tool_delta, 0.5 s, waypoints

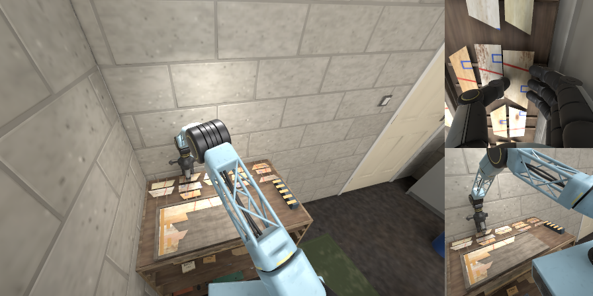R -227 828 766, -1 100 0, -23 0 97, 35, tips 0 -30 176, 30 28 178, 0 28 178, -30 28 178. Base. Camera 885, 0 61 79, 100 0 0

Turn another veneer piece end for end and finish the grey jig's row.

R440450470504501578485t500505498i500498499m500498499r500498499 B500500500
